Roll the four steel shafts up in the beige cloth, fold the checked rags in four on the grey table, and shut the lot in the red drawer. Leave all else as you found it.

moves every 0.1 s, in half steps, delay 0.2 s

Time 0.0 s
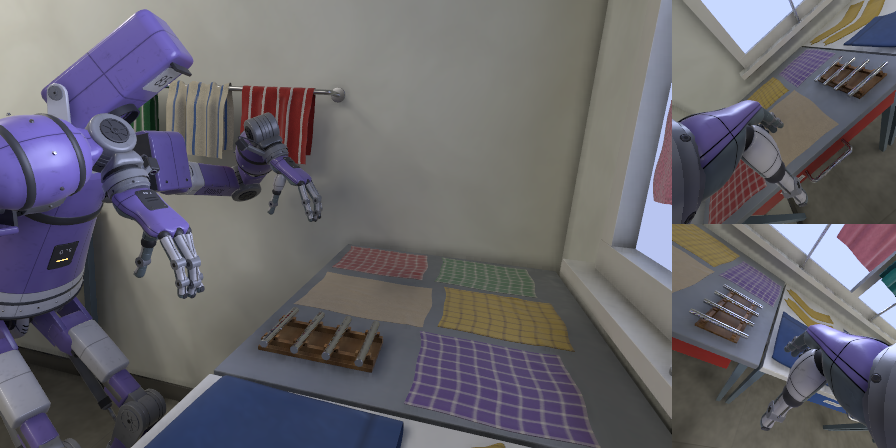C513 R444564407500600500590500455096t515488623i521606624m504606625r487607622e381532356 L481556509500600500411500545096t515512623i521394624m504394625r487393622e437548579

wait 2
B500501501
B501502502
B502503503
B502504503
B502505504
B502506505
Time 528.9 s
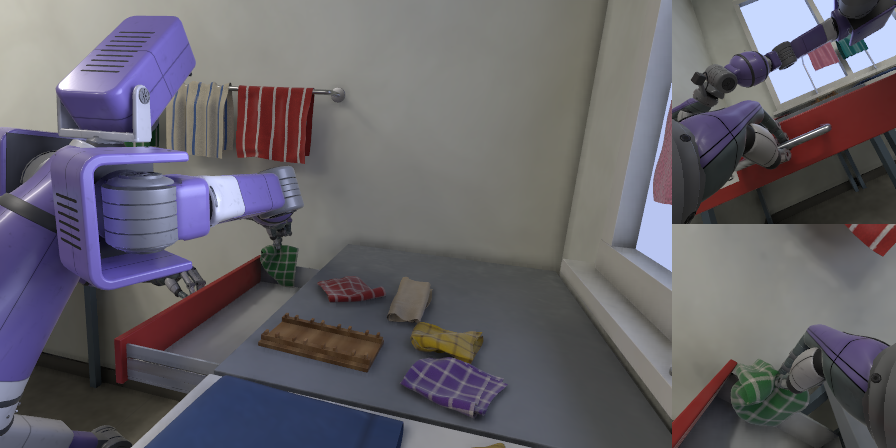C513 R467596574510593535526463589000t515538625i516553626m506545563r490543556e479540465 L419620517564562454438577517000t514456623i521445625m504450623r488452620e323589499

R492528470
R491526469497500500500
R492526468496500501500
R492526468496500501500
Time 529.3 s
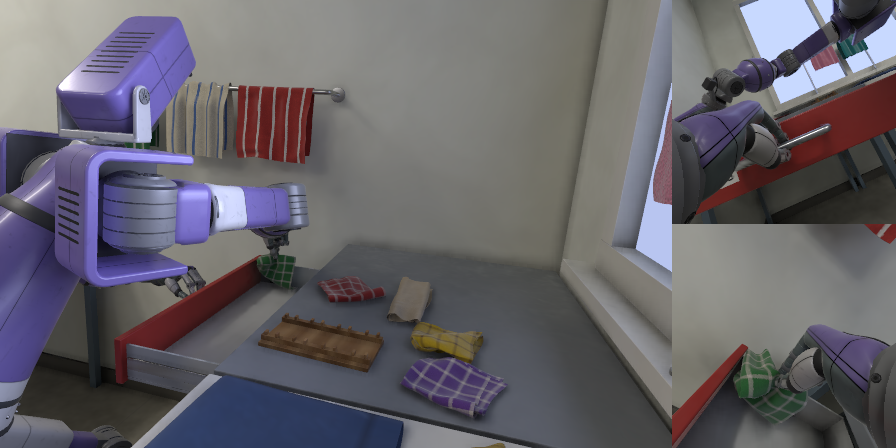C513 R465602568509594533526465590000t515538625i516553626m506545563r490543556e484546462 L419620517564562454438577517000t514456623i521445625m504450623r488452620e323589499

R492524468496500501500
R490524468496498501500
R491524469496500501500
R491524469494500500500
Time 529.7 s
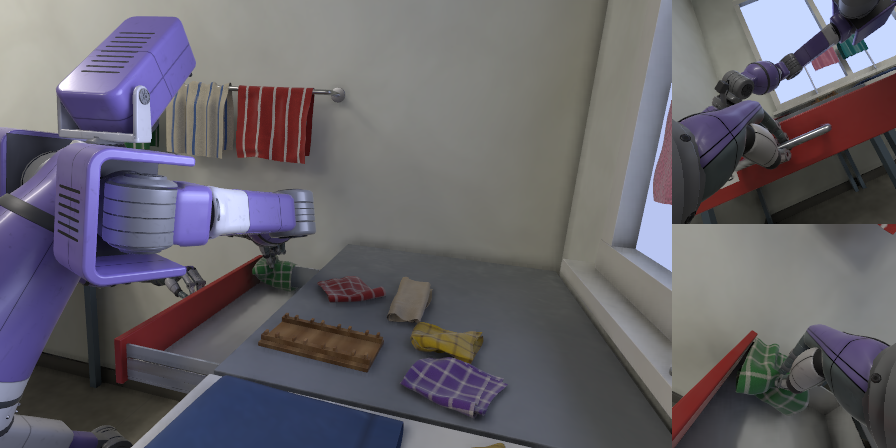C513 R463607562509595531526468591000t515538625i516553626m506545563r490543556e487548459 L419620517564562454438577517000t514456623i521445625m504450623r488452620e323589499

R491524466
R492524465496500501500e514504486
R491522466e513504487
R491520466
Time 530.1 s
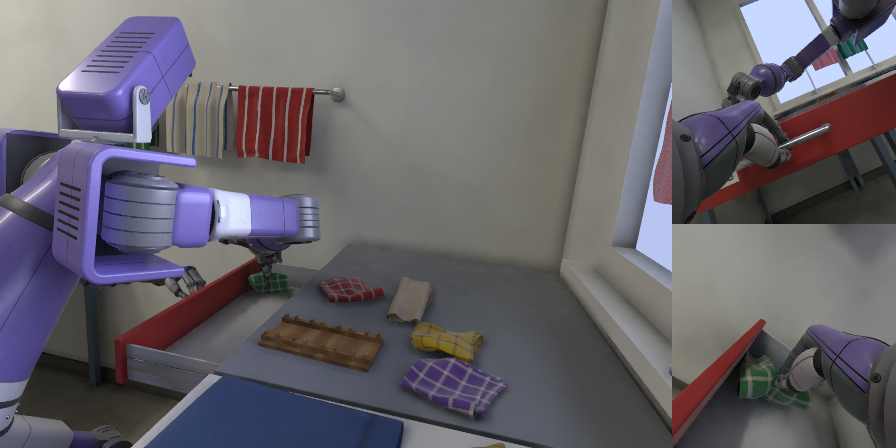C513 R461612555508596528526471592000t515538625i516553626m506545563r490543556e490550457 L419620517564562454438577517000t514456623i521445625m504450623r488452620e323589499

R488520463
R491516463
R489516462501500499500
R491516463
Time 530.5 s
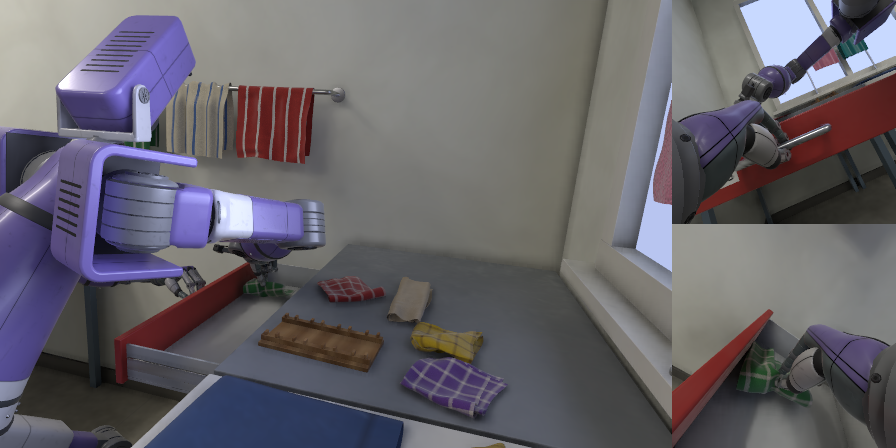C513 R460616548508596527526472592000t515538625i516553626m506545563r490543556e493552454 L419620517564562454438577517000t514456623i521445625m504450623r488452620e323589499

R491516466503500500500e511510486
R491516469
R492512473
R493508479
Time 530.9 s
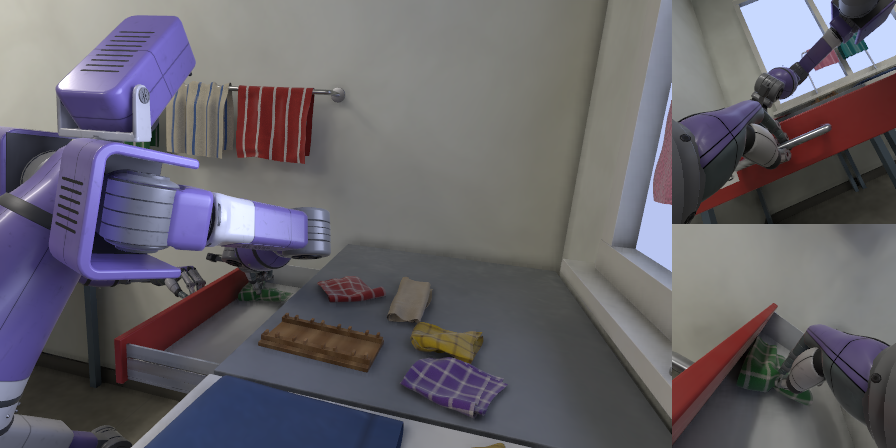C513 R458619540508595529526470592000t515538625i516553626m506545563r490543556e495555450 L419620517564562454438577517000t514456623i521445625m504450623r488452620e324589499

R497504486501500499500
R498504490
hold
hold
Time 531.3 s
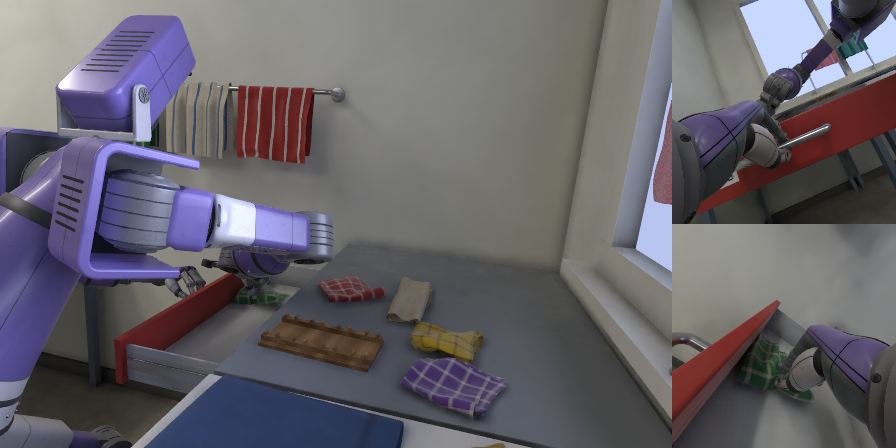C513 R457621537509595530526469591000t515538625i516553626m506545563r490543556e496556449 L419620517564562454438577517000t514456623i521445625m504450623r488452620e324589499

hold
Rt503527488i505473487m500500501r500500501
Rt502512495i502490495m500499505r500498504
Rt500493499i499509500m500498508r500497507
Rt500486499i498516499m500500506r500499506
Rt500484500i498517499m500500503r500499506
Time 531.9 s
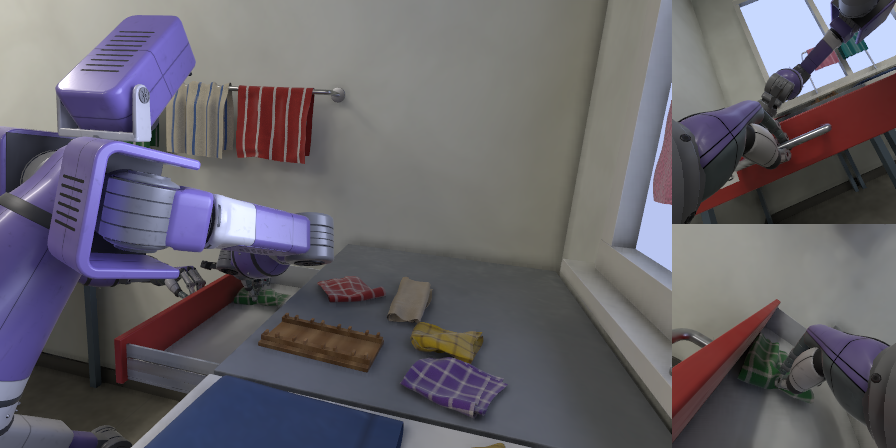C513 R457621536509595529526469591000t515538624i517555626m506543568r490541560e496556449 L419620517564562454438577517000t514456623i521445625m504450623r488452620e324589499

Rt500490500i499511499m500500502r500500504
Rt500497500i500503500m500500502
Rm500500502
Rm500500502
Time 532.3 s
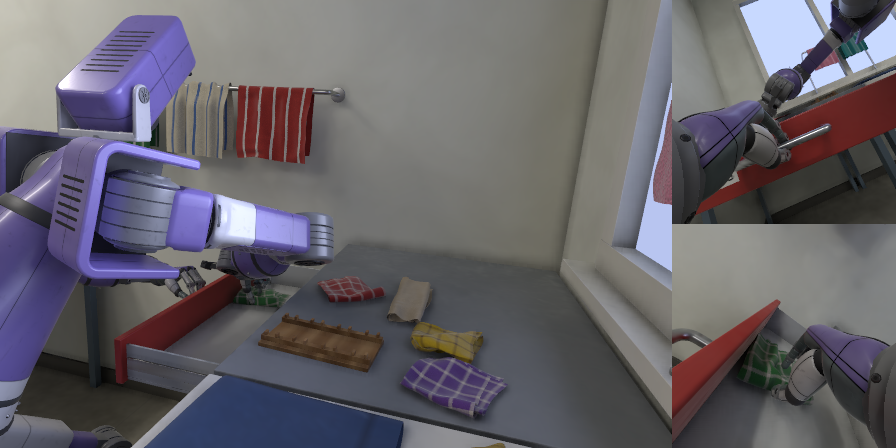C513 R456621536509595530526469591018t515524624i515571625m506543572r490540566e496556449 L419620517564562454438577517000t514456623i521445625m504450623r488452620e324589499

Ri500499500m500500502
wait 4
R500500497
R499502496
R498500493
R497494492497498503500
R498486493497498506500
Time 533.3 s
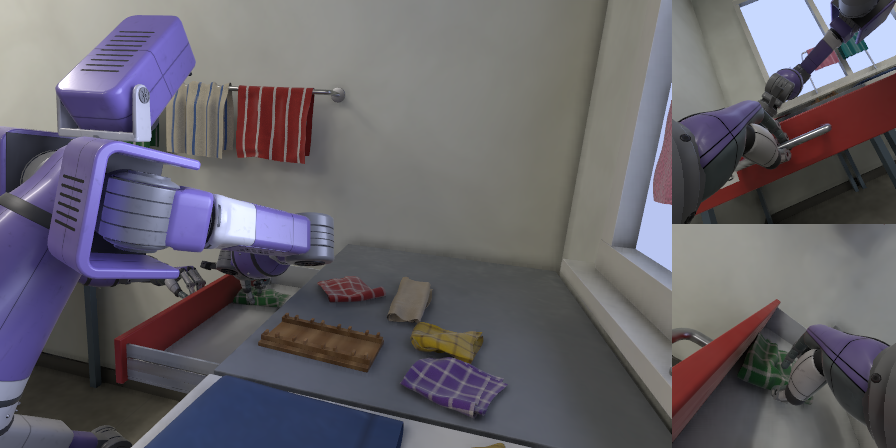C513 R456621536509595530526469591018t515524624i515570625m506543574r490540566e496557448 L419620517564562454438577517000t514456623i521445625m504450623r488452620e324589499

R500478497496498507500
R501472499494500509500
R501470499492500509500e510466501
R501470499492498509500
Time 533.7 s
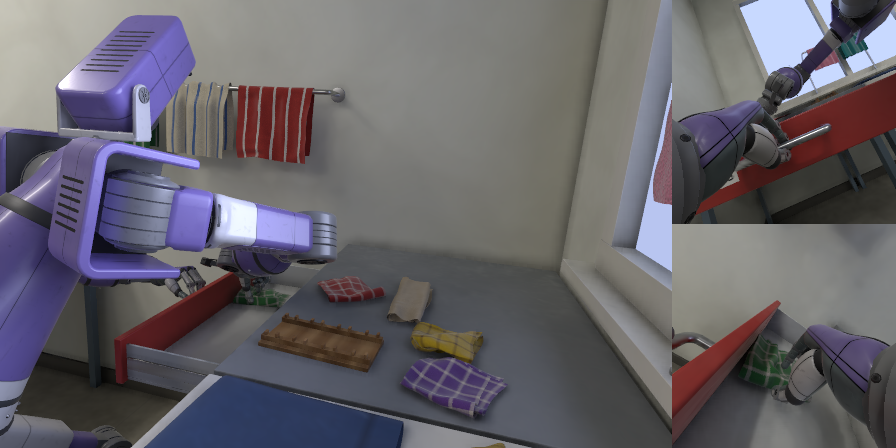C513 R456618535505596527526472592018t515524624i515570625m506543574r490540566e498554447 L419620517564562454438577517000t514456623i521445625m504450623r488452620e324589499

R501470499493498507500
R500472497494498509500
R500474497494498509500 Lt500483492
R500480500
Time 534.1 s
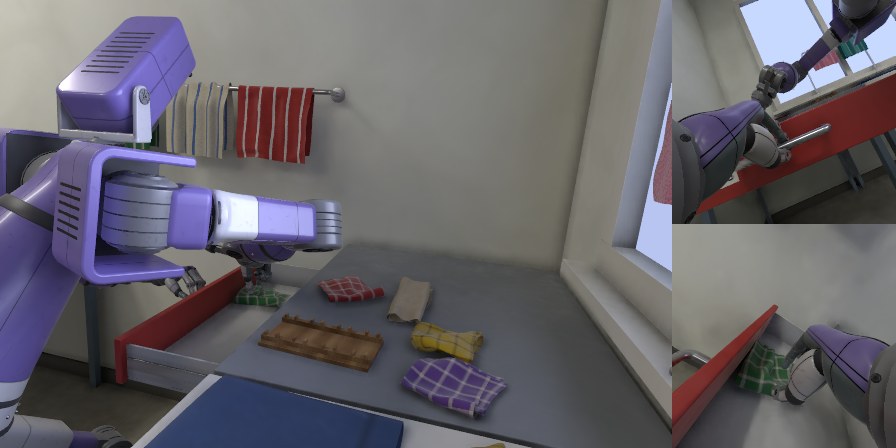C513 R456612534499597522527479594018t515524624i515570625m506543574r490540566e500548447 L419620517564562454438577517000t514456623i521445625m504450623r488452620e323589499

R500488500497500503500
R500494500
R501496499499500501500
Lt501483493
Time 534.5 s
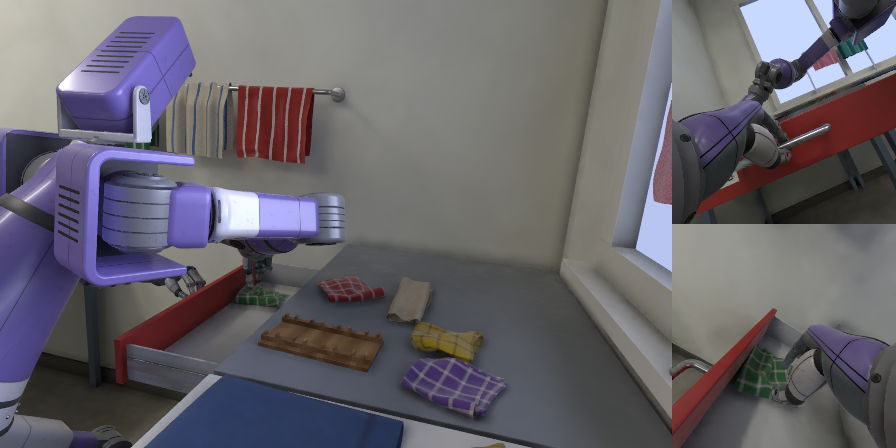C513 R456609534495598520527482595018t515524624i515570625m506543574r490540566e501546447 L419620517564562454438577517000t514456623i521445625m504450623r488452620e323589499

hold
hold
R500500503500502500500t500503500i500497500 Lt501482492
R500500503500506500500t500500501i500499500
R500500506499510501500t500499500 Lt501483492
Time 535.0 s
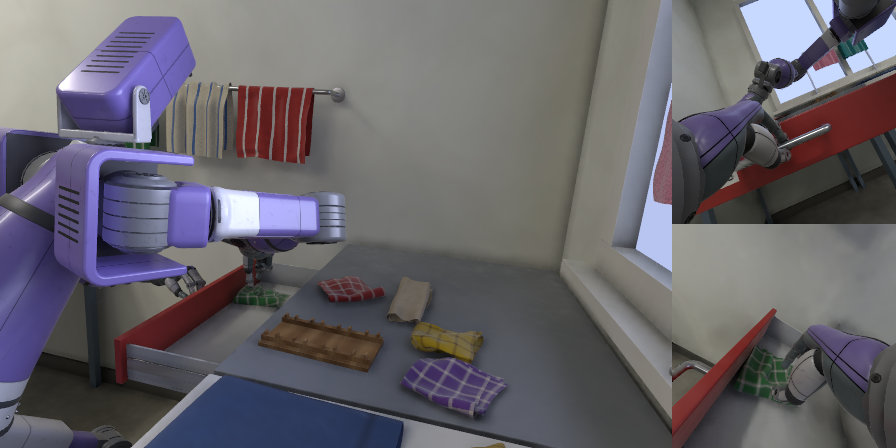C513 R456609534495598520527483595017t515525624i515570625m506543574r490540566e501546447 L419620517564562454438577517000t514456623i521445625m504450623r488452620e323589499

R500498506499514504500i500501500
R503498508499520504500e486500514
R503500511499524504500
R503500514499528504500
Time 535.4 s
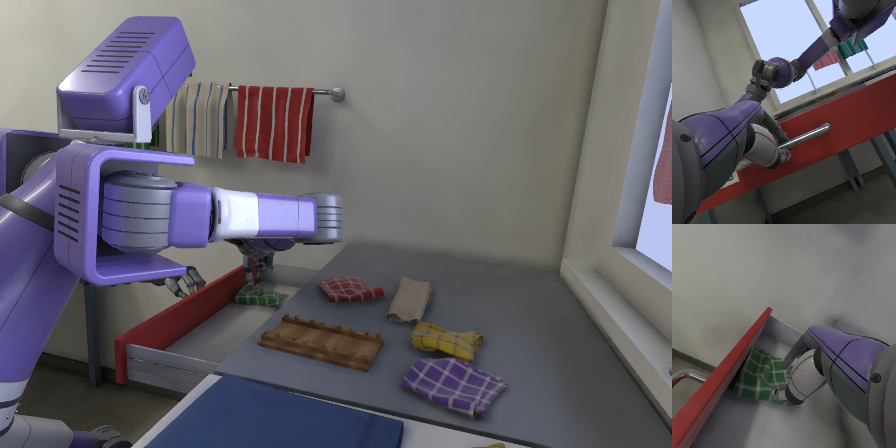C513 R456608535494598519537484591017t515524624i515570625m506543574r490540566e499546448 L419620517564562454438577517000t514456623i521445625m504450623r488452620e323589499

R503500514497532506500
R503498517497534506500
R503498517496536507500e469504529
R503500517497536506500e469502529
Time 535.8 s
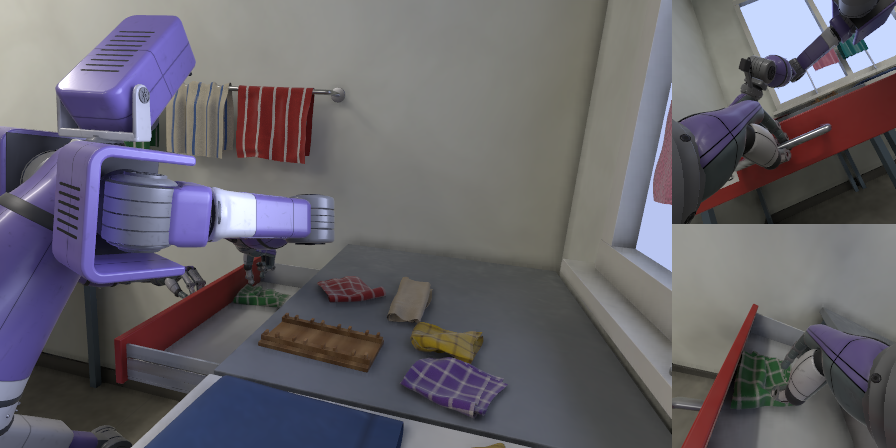C513 R457608539495598519557488581018t515524624i515570625m506543574r490540566e494548453 L419620517564562454438577517000t514456623i521445625m504450623r488452620e324589499

R502500518497536506500
R502504518497534506500
R503506517500534506500
R503508517501532504500
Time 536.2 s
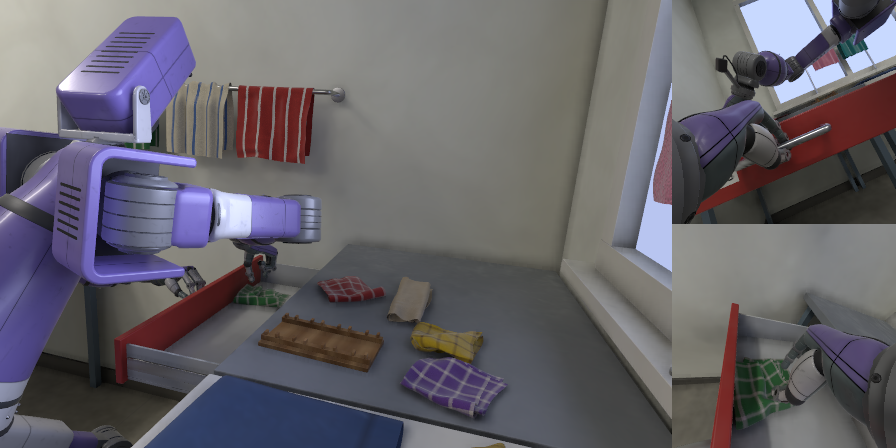C513 R458609542494598518576493565018t515524624i515570625m506543574r490540566e488549459 L419620517564562454438577517000t514456623i521445625m504450623r488452620e323589499

R503510517500532503500
R503512517500530503500e461530518
R502512516500530503500e458542512
R503514514500528503500e459538511
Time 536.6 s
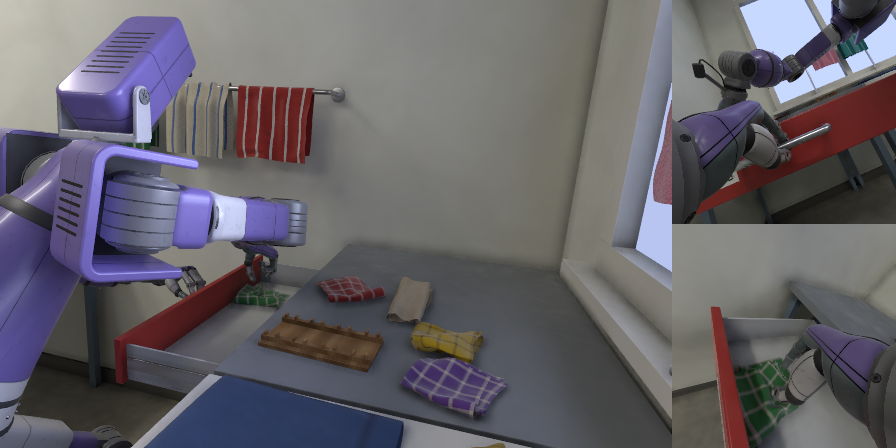C513 R458611546496598519589495546018t515524624i515570625m506543574r490540566e480553463 L419620517564562454438577517000t514456623i521445625m504450623r488452620e323589499

R502512513501526501500
R502514513501524501500
R499518513501520501500
R499522510501514501500
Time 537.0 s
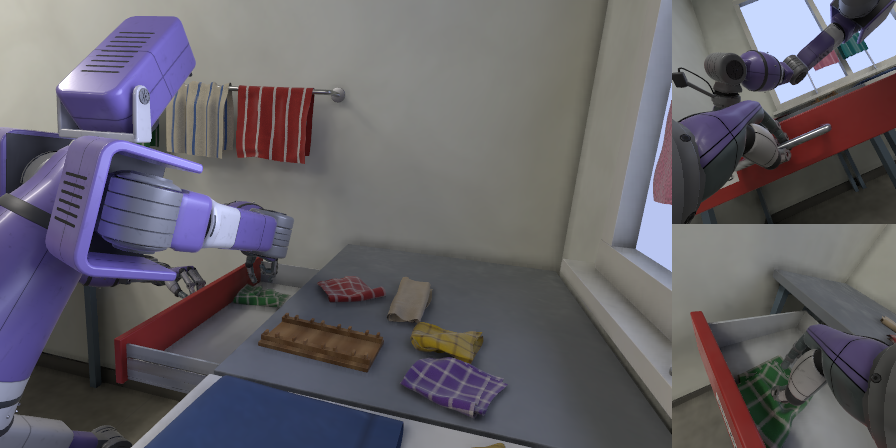C513 R459613549497598520596497528018t515524624i515570625m506543574r490540566e472559466 L419620517564562454438577517000t514456623i521445625m504450623r488452620e323589499

R497524506501508501500
R497524503
R497522500
R497518500
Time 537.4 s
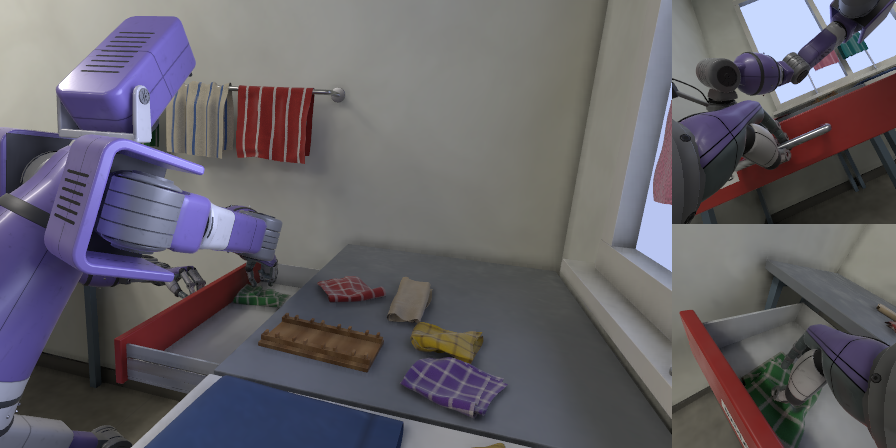C513 R459618550497598521598498521018t515524624i515570625m506543574r490540566e467561467 L419620517564562454438577517000t514456623i521445625m504450623r488452620e323589499

R497518500
R500516500
R501512499
R500508500
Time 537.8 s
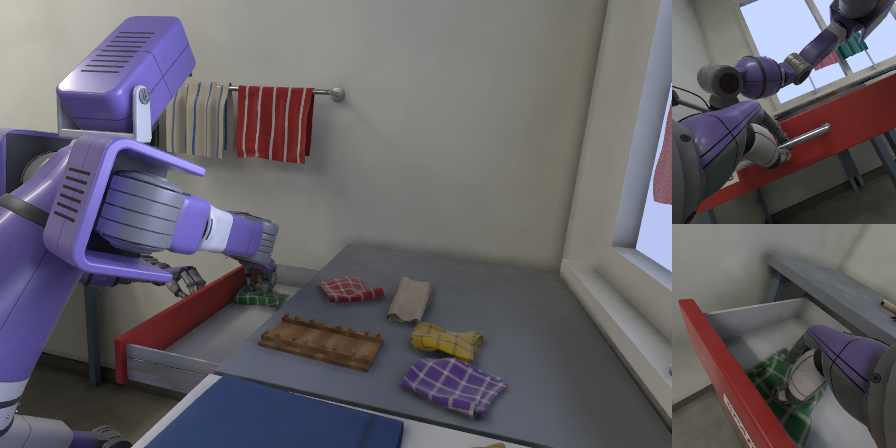C513 R458622551497598521598498521018t515524624i515570625m506543574r490540566e465563467 L419620517564562454438577517000t514456623i521445625m504450623r488452620e323589499

R500508500
hold
R501504499
hold
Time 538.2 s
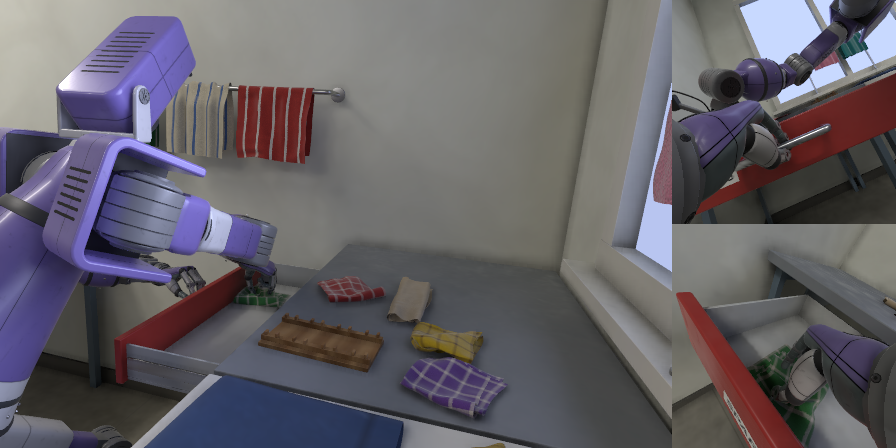C513 R458624551498598521598498521018t515524624i515570625m506543574r490540566e465564467 L419620517564562454438577517000t514456623i521445625m504450623r488452620e323589499

hold
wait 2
R499502499500500497500 Lt501483493
R499504499
R497504500500500497500
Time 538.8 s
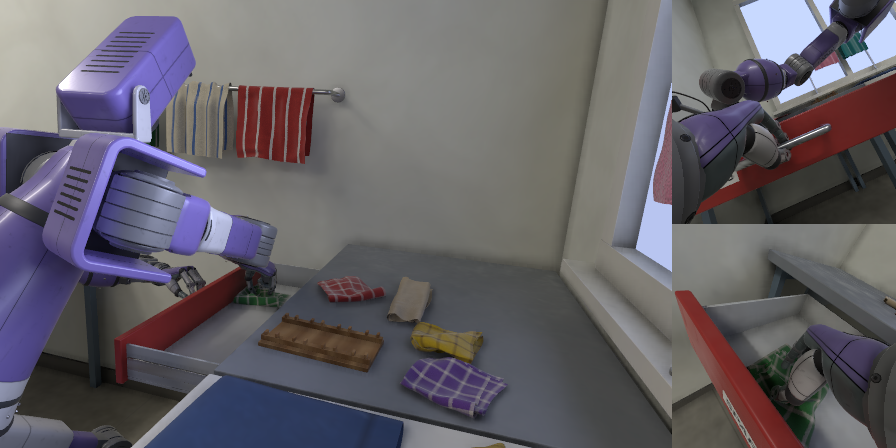C513 R458624550498598521598497521018t515524624i515570625m506543574r490540566e465564467 L419620517564562454438577517000t514456623i521445625m504450623r488452620e323589499

Rt500500501
hold
hold
hold
R503504500t500497500i499503500
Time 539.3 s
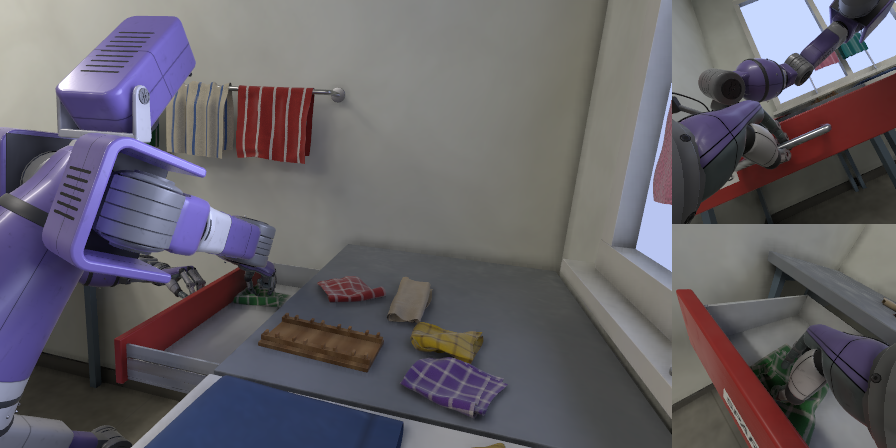C513 R458624550499598521598496521017t515524625i515570625m506543574r490540566e464564467 L419620517564562454438577517000t514456623i521445625m504450623r488452620e323589499

R506504500t500490500i499508500
R507504501t501483499i500513500
R504502501t500476499i500516500
R504502501t500473498i500516500
R504502501t500477497i500511500
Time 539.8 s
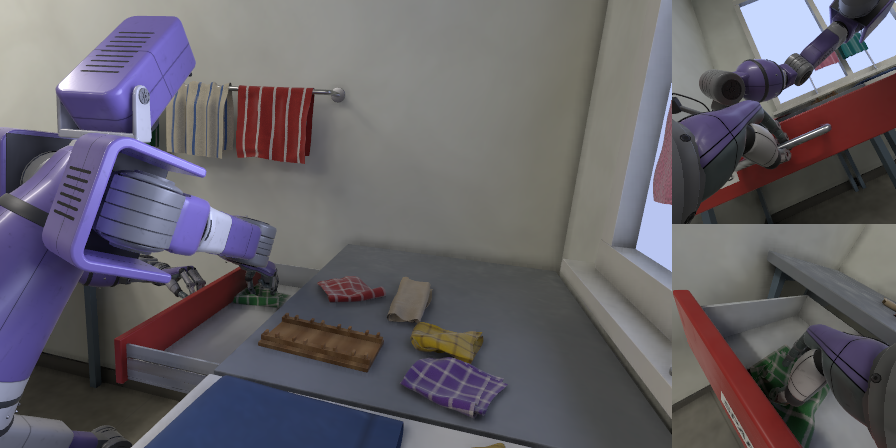C513 R459624551499598521598496521032t516514624i515580625m506544574r490540566e465564467 L419620517564562454438577517000t514456623i521445625m504450623r488452620e323589499

R506502500t500486497
R506500500
R507500501501500501500t499499500
R506500503t499503501
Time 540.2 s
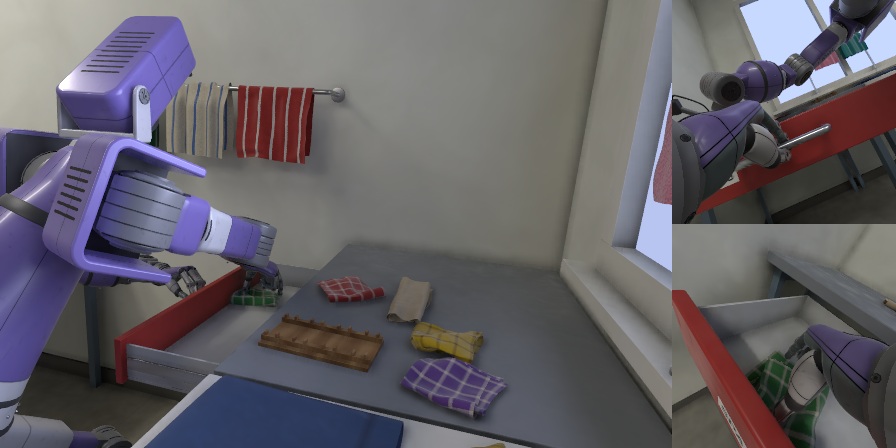C513 R460625551499598521598496521064t516489622i515593625m506544574r490540566e465564467 L419620517564562454438577517000t514456623i521445625m504450623r488452620e323589499

R507500501t499509502
Rt500511502
R507500501t500510502
R507500501t500508501
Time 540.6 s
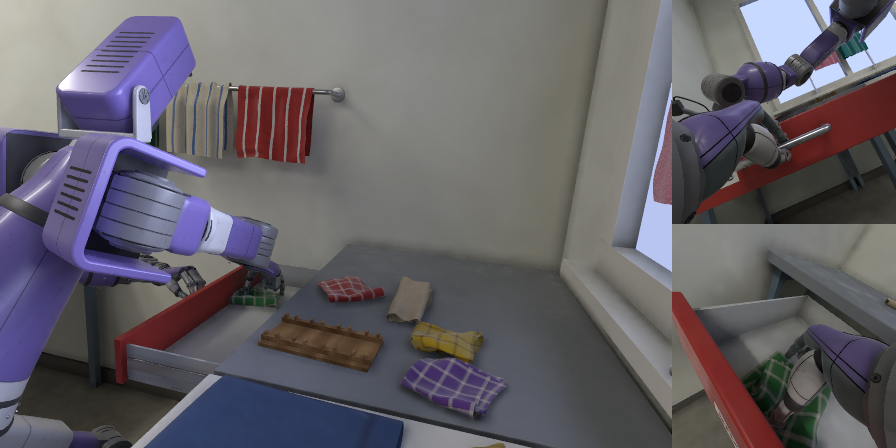C513 R462625551498598521598497521060t515493623i515593625m506544574r490540566e466564466 L419620517564562454438577517000t514456623i521445625m504450623r488452620e323589499

R507500501t500507501
R507502501
R507502501499500501500
hold
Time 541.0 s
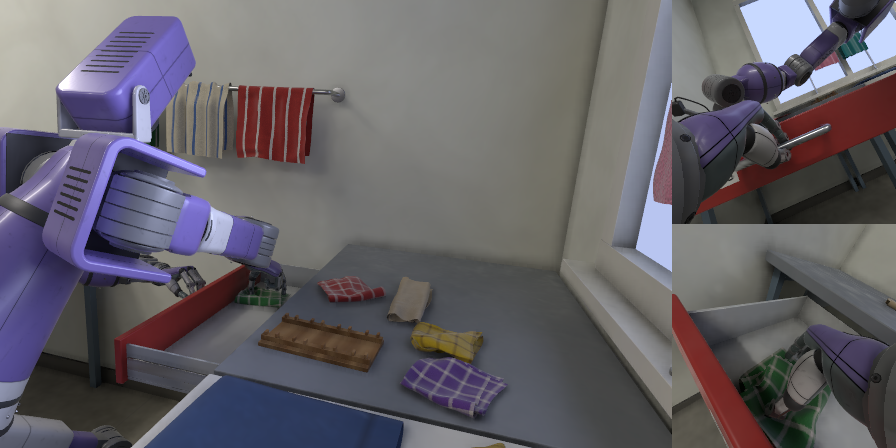C513 R463625552498598521598497521052t515501624i515593625m506544574r490540566e466564466 L419620517564562454438577517000t514456623i521445625m504450623r488452620e323589499

R504500501t499502500
Rt499501500
Rt499500500
Lt501482492
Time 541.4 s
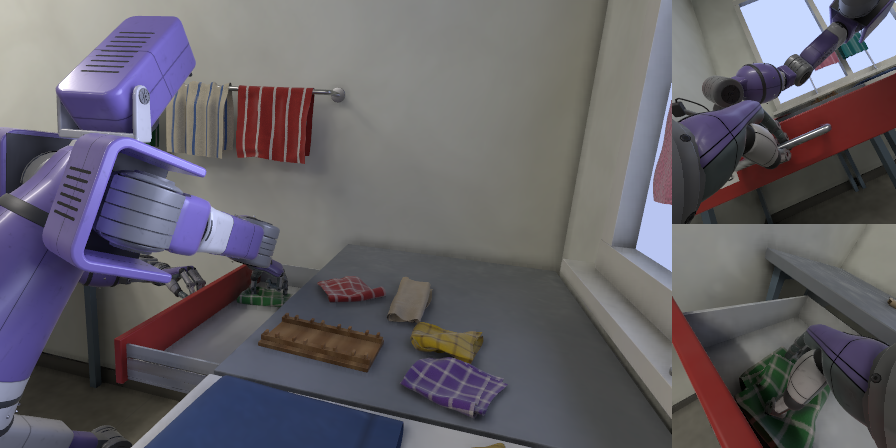C513 R464625552497598520598498521050t515503625i515593625m506544574r490540566e466564466 L419620517564562454438577517000t514456623i521445625m504450623r488452620e323589499

Rt499499500
Lt501483492
Rt499499500
R499496499t499498500
R499490499
R501478499t500498500
R501468499t501500500e516480498
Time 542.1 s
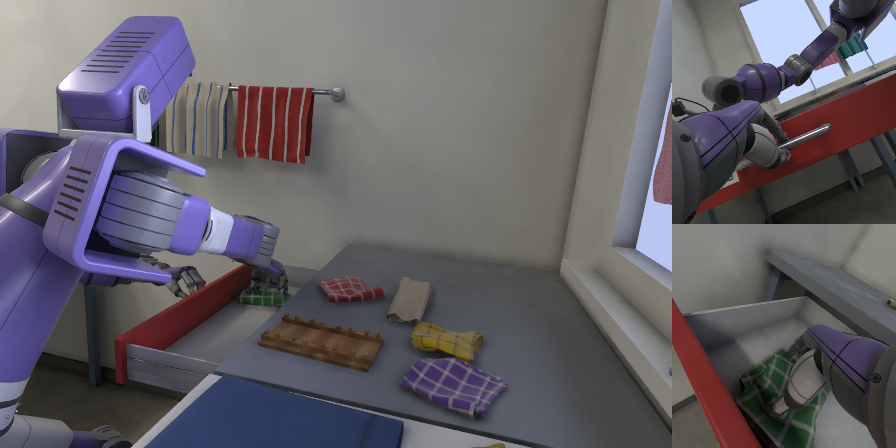C513 R464624552497598521598498521053t514501625i515593625m506544574r490540566e466564466 L419620517564562454438577517000t514456623i521445625m504450623r488452620e323589499

R504456493499492499500e531474497 Lt501483493
R508450486496484499500e544472492
R514446480493478499500
R518444476493474499500
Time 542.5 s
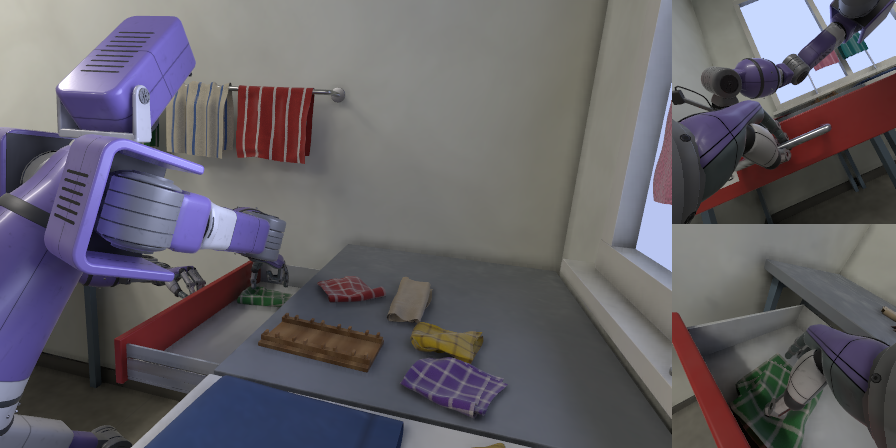C513 R465616550497598520596497526053t515501625i515593625m506544574r490540566e472559465 L419620517564562454438577517000t514456623i521445625m504450623r488452620e323589499

R518446473490470499500
R521442470490466499500 Lt501482492
R522446469491466497500 Lt501483492
R525448466491466497500
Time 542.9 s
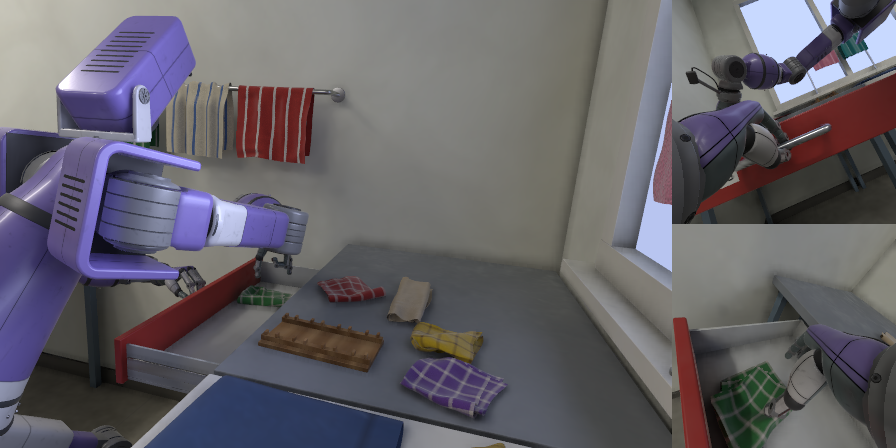C513 R468604545495599513589498546053t515501625i515593625m506544574r490540566e484553460 L419620517564562454438577517000t514456623i521445625m504450623r488452620e323589499

R528452463493464499500e559466457
R530456460494464497500e557466452
R535460458496466496500e554470450
R535460458496466496500
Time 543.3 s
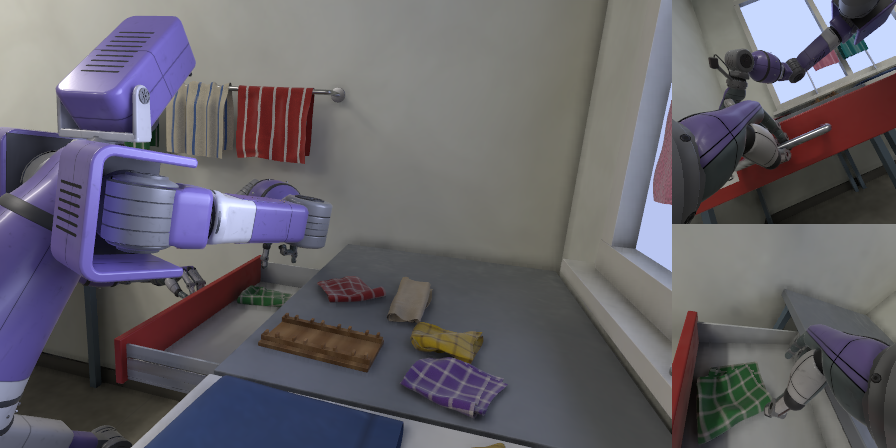C513 R474594537495600507575499567053t515501625i515593625m506544574r490540566e496547451 L419620517564562454438577517000t514456623i521445625m504450623r488452620e323589499

R535462458496464496500
R533462457496464496500
R533466457496466496500
R536466457496466496500
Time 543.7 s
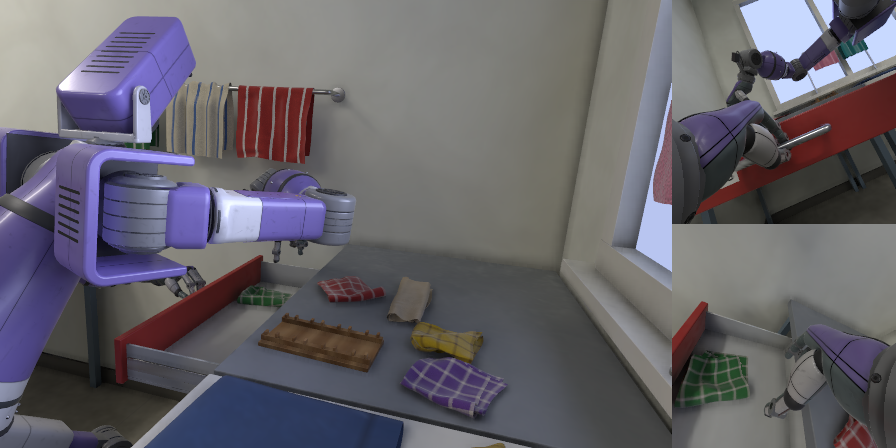C513 R481587528497600503555499583053t515501625i515593625m506544574r490540566e506543440 L419620517564562454438577517000t514456623i521445625m504450623r488452620e323589499

R540472458497464497500
R545476457497464497500e530484434
R547486457499466499500
R550492457499466499500
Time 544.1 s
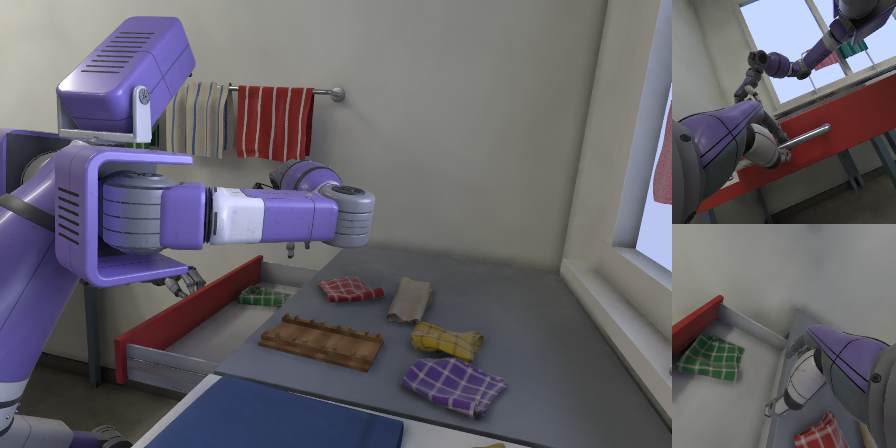C513 R489581519500600501533499594053t515501625i515593625m506544574r490540566e513540427 L419620517564562454438577517000t514456623i521445625m504450623r488452620e323589499

R554498455499464501500
R554498458500464500500
R554500455500464500500
R553500457500466500500 Lt501483493
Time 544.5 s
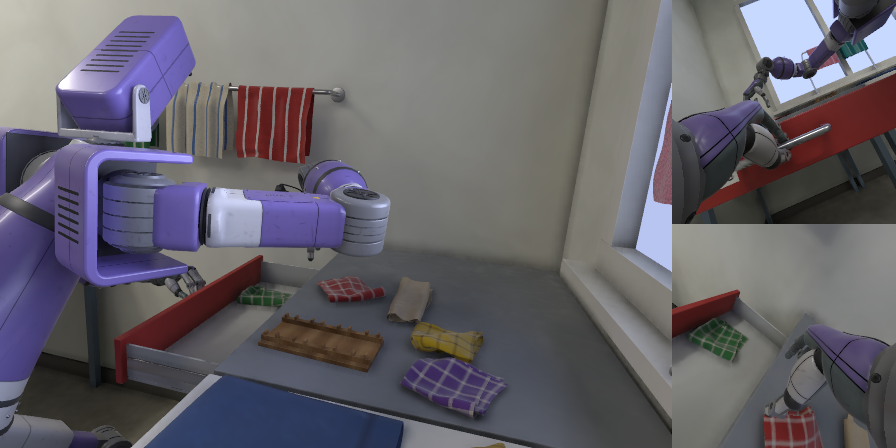C513 R500579510500600500508500600053t515501625i515593625m506544574r490540566e517540413 L419620517564562454438577517000t514456623i521445625m504450623r488452620e323589499

R554502458500466500500
R550506462500468500500
R547512465499472499500e502502474
R543514467500478500500 Lt501482492
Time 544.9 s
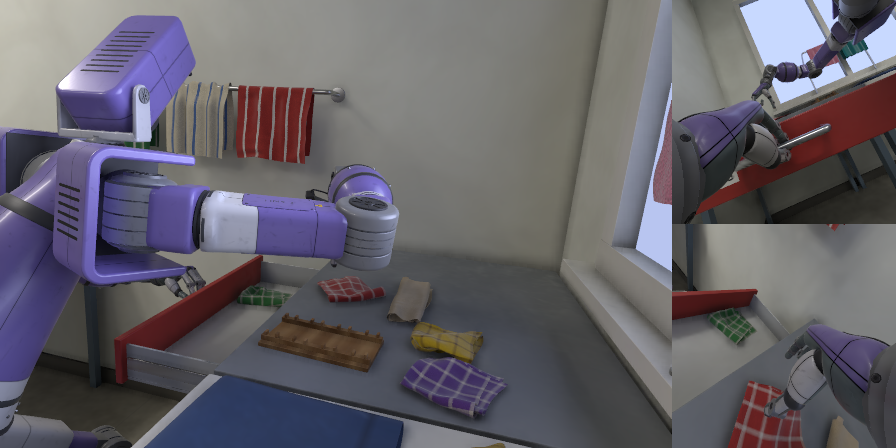C513 R510580502500600501484499599053t515501625i515593625m506544574r490540566e518542405 L419620517564562454438577517000t514456623i521445625m504450623r488452620e323589499

R536518474500482500500
R528518480500486500500 Lt501483492
R520514486
R511508491497496500500
